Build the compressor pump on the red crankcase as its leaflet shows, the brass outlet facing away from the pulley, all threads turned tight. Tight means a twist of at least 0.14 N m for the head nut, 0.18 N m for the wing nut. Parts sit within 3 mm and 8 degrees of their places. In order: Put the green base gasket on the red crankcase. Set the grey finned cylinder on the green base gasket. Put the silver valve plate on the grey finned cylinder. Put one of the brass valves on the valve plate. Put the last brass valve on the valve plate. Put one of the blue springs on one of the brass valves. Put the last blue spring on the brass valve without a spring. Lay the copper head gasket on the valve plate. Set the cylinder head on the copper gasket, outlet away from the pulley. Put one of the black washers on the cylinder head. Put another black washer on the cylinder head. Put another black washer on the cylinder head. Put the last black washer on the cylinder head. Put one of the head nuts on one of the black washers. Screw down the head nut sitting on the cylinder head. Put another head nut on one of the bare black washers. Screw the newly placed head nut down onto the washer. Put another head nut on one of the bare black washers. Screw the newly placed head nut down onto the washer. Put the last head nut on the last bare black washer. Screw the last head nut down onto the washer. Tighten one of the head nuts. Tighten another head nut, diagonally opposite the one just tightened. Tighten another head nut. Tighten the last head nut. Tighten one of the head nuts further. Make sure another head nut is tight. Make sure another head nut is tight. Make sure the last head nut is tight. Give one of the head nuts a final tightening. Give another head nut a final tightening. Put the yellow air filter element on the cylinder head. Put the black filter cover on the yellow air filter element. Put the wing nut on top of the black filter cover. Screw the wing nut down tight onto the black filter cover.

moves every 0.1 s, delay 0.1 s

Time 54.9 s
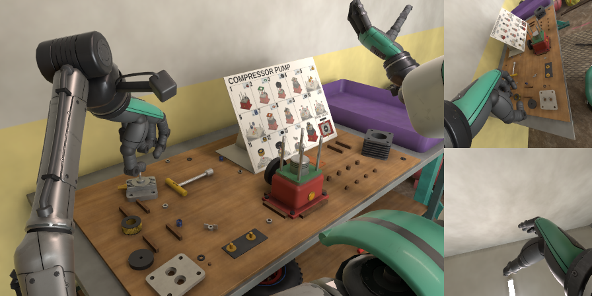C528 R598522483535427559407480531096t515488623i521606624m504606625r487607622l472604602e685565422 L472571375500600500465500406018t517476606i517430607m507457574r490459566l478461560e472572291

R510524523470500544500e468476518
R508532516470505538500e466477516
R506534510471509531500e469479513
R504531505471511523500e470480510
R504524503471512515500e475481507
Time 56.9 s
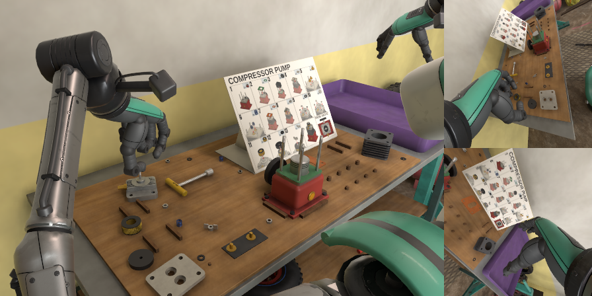C528 R618554483525592530421502561096t515488623i521606624m504606625r487607622l472604602e684559421 L472571375500600500464500407018t517476606i517430607m507457574r490459566l478461560e473572290

R496522489484501514500e508506495
R496519490486501512500
R497516491487501510500
R497513493489501509500
R498510495491501507500
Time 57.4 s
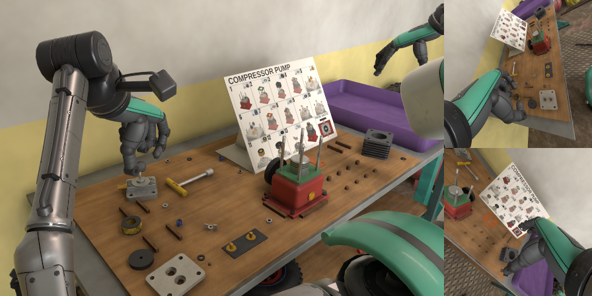C528 R615562476506600507422500562096t515488623i521606624m504606625r487607622l472604602e688563419 L472571375500600500464500407018t517476606i517430607m507457574r490459566l478461560e473571290

R499508496494501505500
R499506498496501504500
R500504500
R500502501498500501500
hold
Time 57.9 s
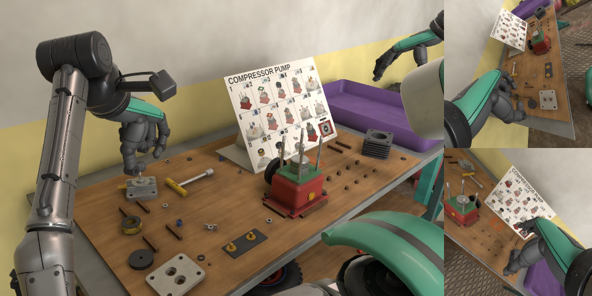C528 R615565474500600500422500563096t515488623i521606624m504606625r487607622l472604602e690565418 L472571375500600500464500407018t517476606i517430607m507457574r490459566l478461560e473571290

hold
hold
R502505506
R504511512500499500500
R507520521500497500500
R509528530500496500500
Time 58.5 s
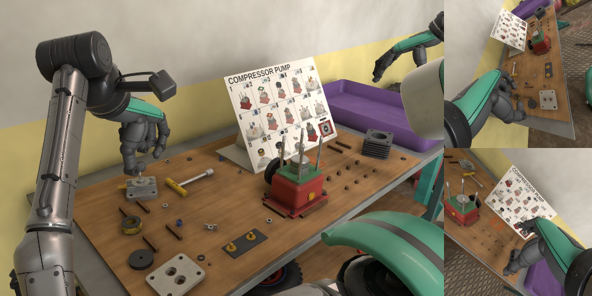C528 R615567477500600500422500562096t515488623i521606624m504606625r487607622l472604602e690565418 L472571375500600500464500407018t517476606i517430607m507457574r490459566l478461560e473571290

R511535537500496500500
R512539540500495500500
R512540541501495500500
R512541542501495500500e493502508
R512540542500495500500
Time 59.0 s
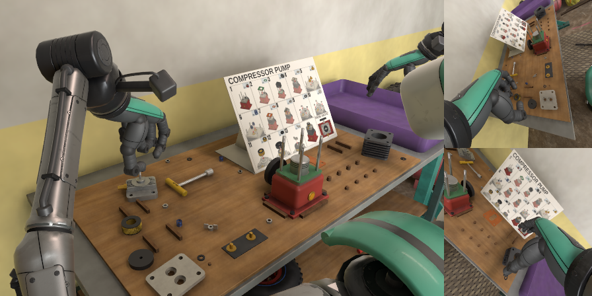C528 R620584495500600500417500555096t515488623i521606624m504606625r487607622l472604602e686568421 L472571375500600500464500407018t517476606i517430607m507457574r490459566l478461560e473571290

R513540542500495500500
R513541542501495500500
R513541542501495500500
R511539537501495500500
R508537530
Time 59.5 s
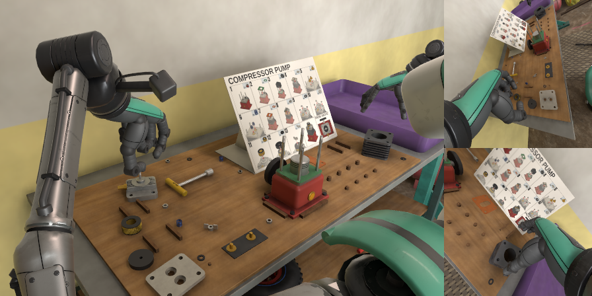C528 R627604514500600500412500547096t515488623i521606624m504606625r487607622l472604602e674572430 L472571375500600500464500407018t517476606i517430607m507457574r490459566l478461560e473571290

R505529519501498500500
R502520509
R501510504
hold
R501502503
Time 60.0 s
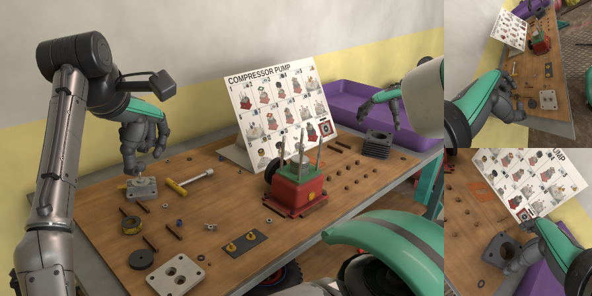C528 R628615520499600501411499545096t515488623i521606624m504606625r487607622l472604602e670575432 L472571375500600500464500407018t517476606i517430607m507457574r490459566l478461560e473571290

hold
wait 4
R501501504
hold
hold
hold
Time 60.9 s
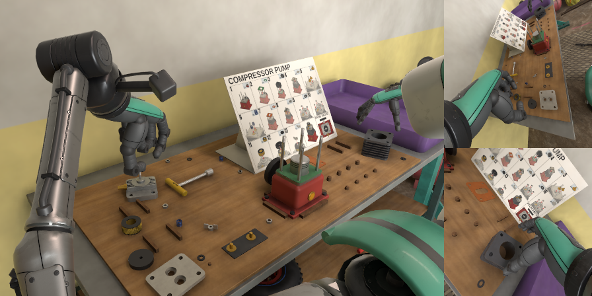C528 R628615520500600501411499545096t515488623i521606624m504606625r487607622l472604602e670574432 L472571375500600500464500407018t517476606i517430607m507457574r490459566l478461560e473571290

R503508501499500499500
R505515499499501499500
R506523499e515502493
R505527500499501500500e513503493
R503524501
R502516502
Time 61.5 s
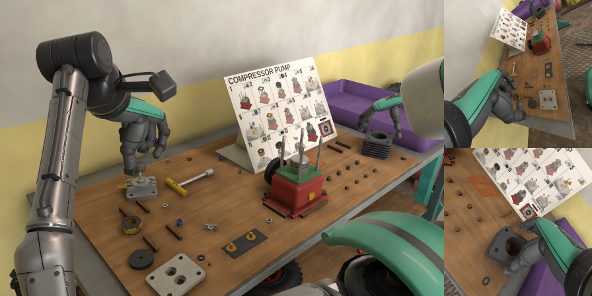C528 R630623518501600500411501546096t515488623i521606624m504606625r487607622l472604602e673577431 L472571375500600500464500407018t517476606i517430607m507457574r490459566l478461560e473571290

R501508503
hold
hold
hold
Rt500505501i500495501m500495500r500495500l500497502
hold
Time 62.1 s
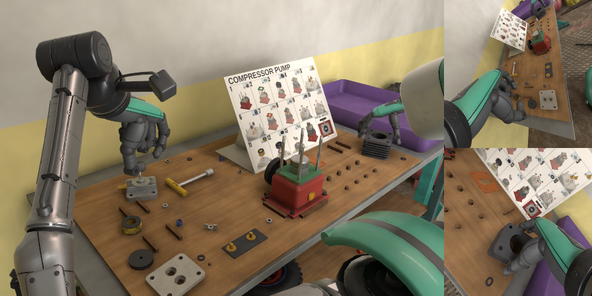C528 R630626518501600500411501546096t515489623i521604625m504605625r488605622l472604603e673577431 L472571375500600500464500407018t517476606i517430607m507457574r490459566l478461560e473571290

Rt500504501i500495501m500495500r500495500l500497502
Rt500506500i500494500m500495500r500495500l500496502
Rt500506500m500495500r500495500
Rt500505500i500496500m500495500r500495500l500497501
Rt500505500i500495500m500495500r500495500
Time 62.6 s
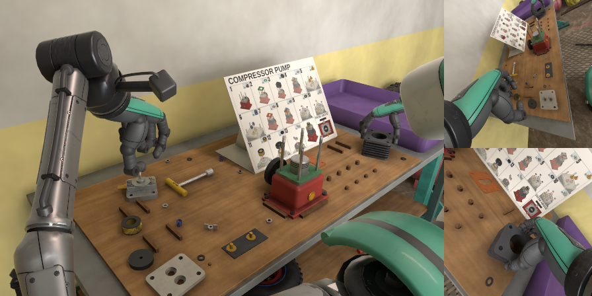C528 R630626518501600500411501546082t515499624i521595625m504596625r488597622l472598606e673577431 L472571375500600500464500407018t517476606i517430607m507457574r490459566l478461560e473571290

Rt500506500i500495500m500495500r500495500
Rt500501500i500501500m500495500r500495500l500496502
Rt500509501i500496501m500498500r500499500l501494503
Rt501525500i500488501m500495500r500497500
Rt502540496i500480500m500491499r500495500
Rt502542495i499479500m500489500r500494500
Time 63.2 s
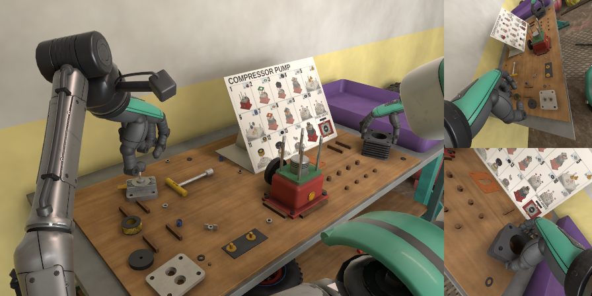C528 R630626518501600500411501546077t515501624i521593626m504594625r488594621l473592608e673577431 L472571375500600500464500407018t517476606i517430607m507457574r490459566l478461560e473571290

Rt502541494i499478499m500488499l500499500
Rt502541494r500493501
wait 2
R500501503
R500500503r501494500
R501499503
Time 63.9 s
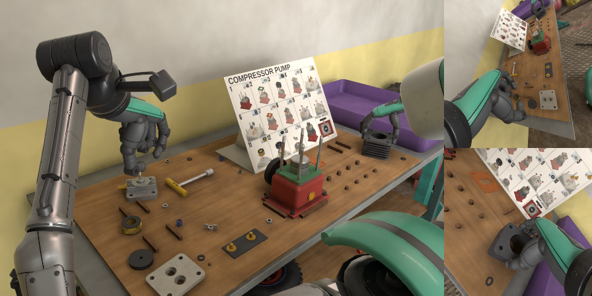C528 R630626518501600499411501546076t515502625i521593625m504594625r488594622l473590608e673577431 L472571375500600500464500407018t517476606i517430607m507457574r490459566l478461560e473571290

R501498503
R500497503
R500496503
R500495503
R500494503
R500488502
R500482502
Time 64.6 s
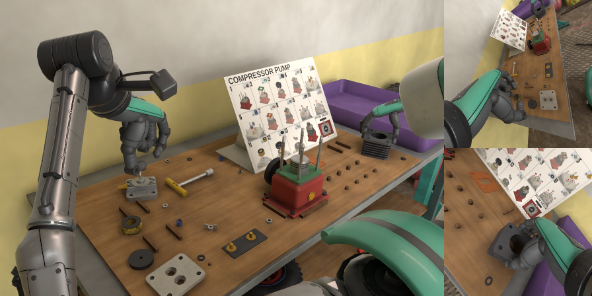C528 R630625519501600499411501546076t516503625i521593625m504594625r488593622l473590608e673577431 L472571376500600500464500407018t517476606i517430607m507457574r490459566l478461560e473571290

R500484502
R500486501
hold
R500493502
Rt500540494i500477500r500494500
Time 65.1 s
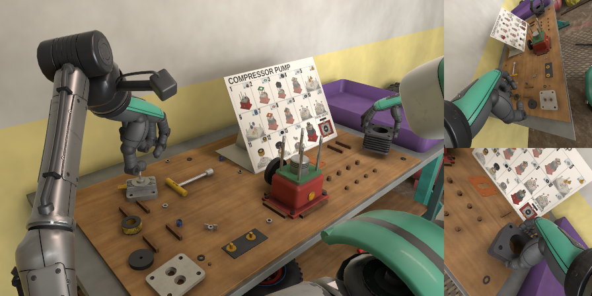C528 R631620519501600499411501546076t516503625i521593625m504594625r488593622l473590608e673576431 L472571376500600500464500407018t517476606i517430607m507457574r490459566l478461560e473571290

hold
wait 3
R500496501
R499496500t499540494
hold
R500495501
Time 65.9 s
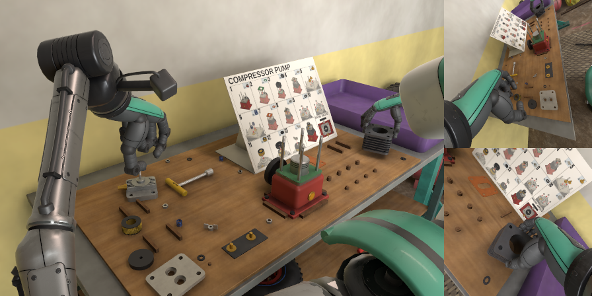C528 R630621518501600499411501546076t516503625i521593625m504594625r487594621l473590608e673576431 L472571376500600500464500407018t517476606i517430607m507457574r490459566l478461560e473571290

hold
hold
R500494501
R499492500
R497489498
R494486496500501500500
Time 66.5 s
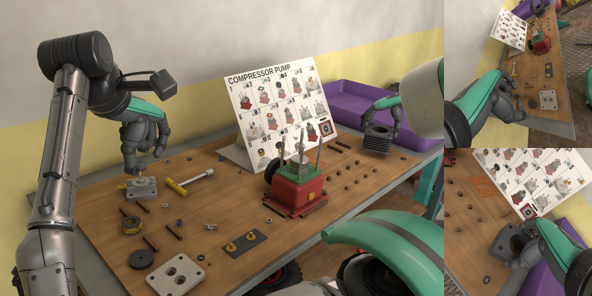C528 R630619518501600499411501546076t515503625i521593625m504594625r487594621l473590608e674575431 L472571376500600500464500407018t517476606i517430607m507457574r490459566l478461560e473571290

R489484492500502501500
R485483488500503501500
R481482484500503500500
R478480482500503500500
R474477479500504501500e513491491
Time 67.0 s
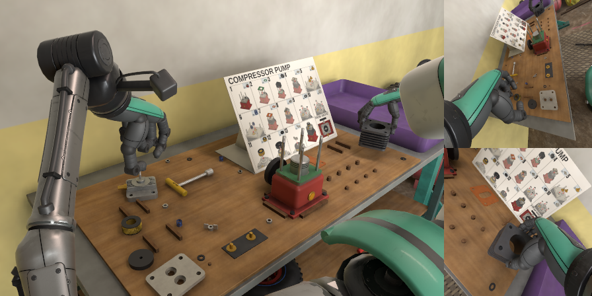C528 R623613512501600499413501550076t515503625i521593625m504594625r487594621l473590608e679574427 L472571376500600500464500407018t517476606i517430607m507457574r490459566l478461560e473571290

R472476477500505501500e511490492
R470474476500505501500e509491492
R470475475499505500500e505491495
R470474475499505500500e502491497
R470475475499505500500e500491499
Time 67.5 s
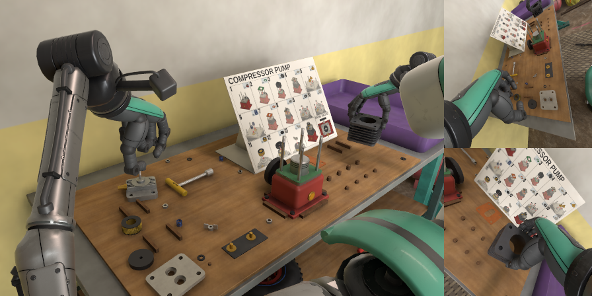C528 R609603500500600499418501557076t515503625i521593625m504594625r487594621l473590608e682570425 L472571376500600500464500407018t517476606i517430607m507457574r490459566l478461560e473571290

R470474476500504501500e498490500
R470475475500504501500
R470474475500505501500
R470474475499505500500
R470474475499505500500
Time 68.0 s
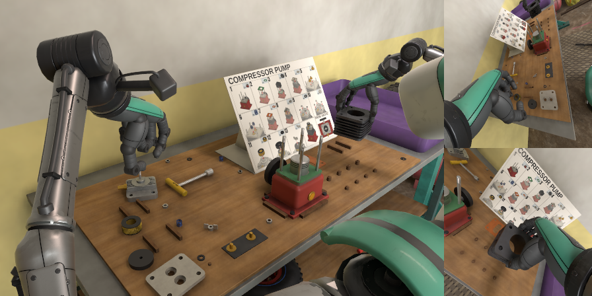C528 R593592487499600499423500564076t515503625i521593625m504594625r487594621l473590608e680566426 L472571376500600500464500407018t517476606i517430607m507457574r490459566l478461560e473571290

R470474475500505500500
R471475475500505500500
R472475476500505501500e482482506
R473477478500504501500e482481505
R476479480500504500500e480481505
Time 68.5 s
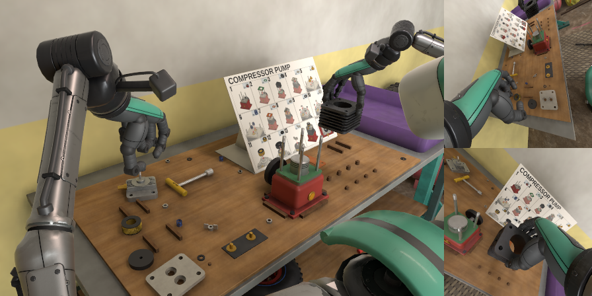C528 R578581474499600498430500571076t515503625i521593625m504594625r487594621l473590608e672560429 L472571376500600500464500407018t517476606i517430607m507457574r490459566l478461560e473571290

R480481483499503500500e481485505
R483484485499503500500e482486504
R486486489e486487502
R490489491500502500500
R494490494
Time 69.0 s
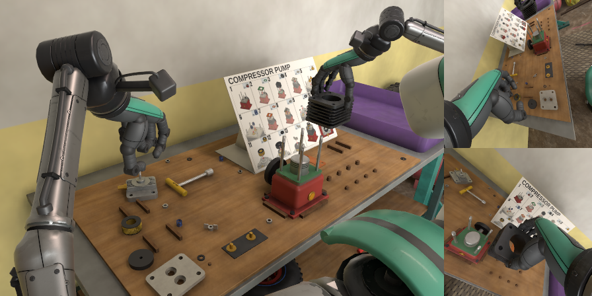C528 R569574466499600498433501574076t515503625i521593625m504594625r487594621l473590608e666555431 L472571376500600500464500407018t517476606i517430607m507457574r490459566l478461560e473571290

R496492496
hold
hold
hold
hold
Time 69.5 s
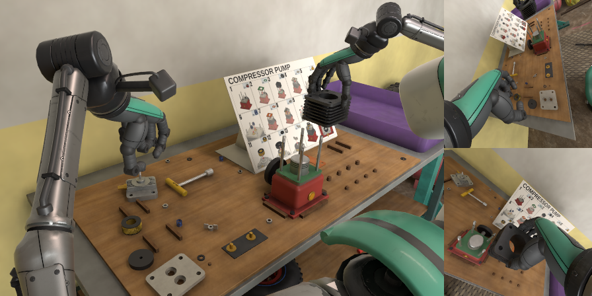C528 R567573465499600498434501575076t515503625i521593625m504594625r487594621l473590608e665554431 L472571376500600500464500407018t517476606i517430607m507457574r490459566l478461560e473571290

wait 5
R501496500
hold
hold
R500496499
R498497497
R494497494
R491497492
R487498488500501500500
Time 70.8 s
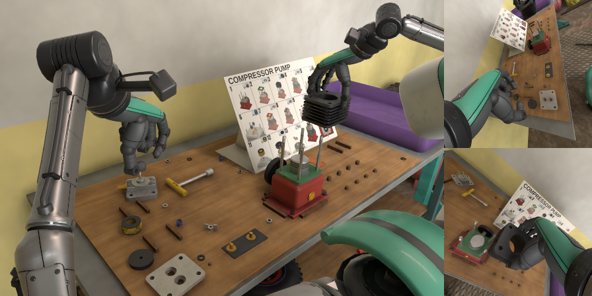C528 R566573463499600498434501575076t515503625i521593625m504594625r487594621l473590608e663554431 L472571376500600500464500407018t517476606i517430607m507457574r490459566l478461560e473571290

R484499485
R481499482
R479499481
R480499481500500501500e481489501
R482499484e482488500
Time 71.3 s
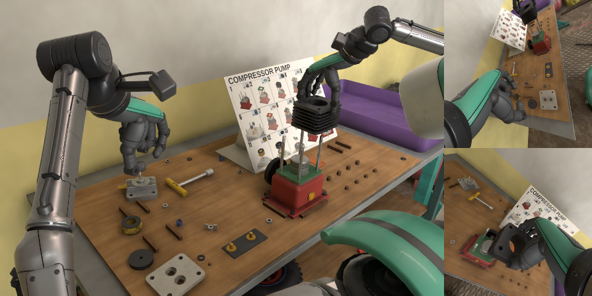C528 R556575455499600498435501576076t515503625i521593625m504594625r487594621l473590608e656551433 L472571376500600500464500407018t517476606i517430607m507457574r490459566l478461560e473571290

R487499488e484490500
R491500491500501500500e486492500
R496502495e490495500
R499501499e494497500
R500499501e495497500
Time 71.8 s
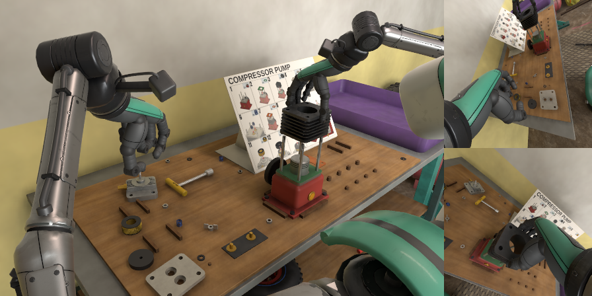C528 R551577449499600498435501576076t515503625i521593625m504594625r487594621l473590608e653550433 L472571376500600500464500407018t517476606i517430607m507457574r490459566l478461560e473572290

Re495496499
hold
hold
R501496500
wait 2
R501497500
R500498501501500500500
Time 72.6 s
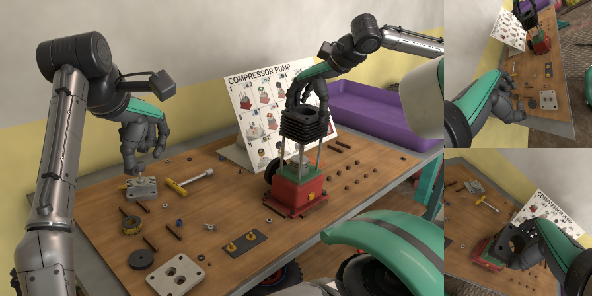C528 R551577449499600498435501576076t515503625i521593625m504594625r487594621l473590608e653550433 L472571376500600500464500407018t517476606i517430607m507457574r490459566l478461560e473571290

R500500501501500499500
R500501501
R501502500
R501502500
R501503501
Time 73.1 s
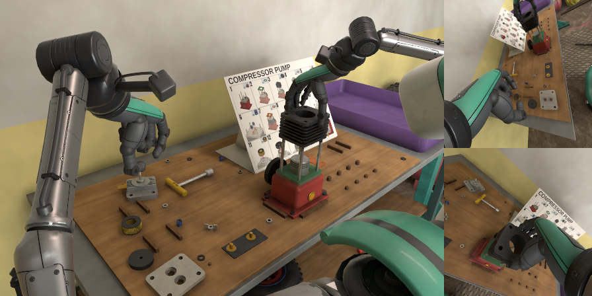C528 R550579449500600499435501576076t515503625i521593625m504594625r487594621l473590608e653551434 L472571376500600500464500407018t517476606i517430607m507457574r490459566l478461560e473571290

R501503501
R501503501
R501502500
R501502500
R501502500
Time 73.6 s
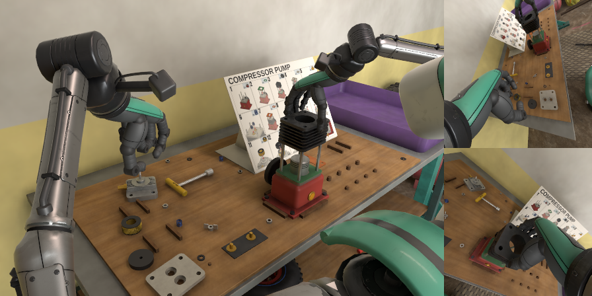C528 R550583449500600498435501576076t515503625i521593625m504594625r487594621l473590608e653552434 L472571376500600500464500407018t517476606i517430607m507457574r490459566l478461560e473571290

R501502501
R501502501
R501502501e497495499
R501502500e497495499
R501502500e496497500
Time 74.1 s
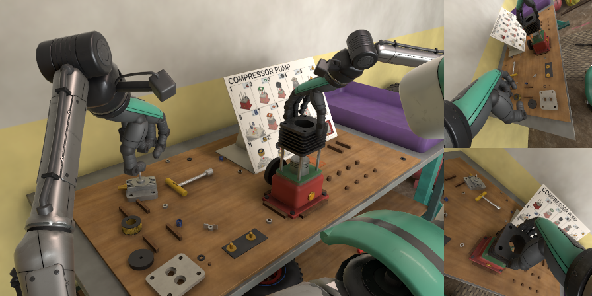C528 R550586450500600498435501576076t515503625i521593625m504594625r487594621l473590608e654553434 L472571376500600500464500407018t517476606i517430607m507457574r490459566l478461560e473571290

R501502500e496497500
R501502501e496497500
R501502501e496497500
R501502501e496497500
R501502500
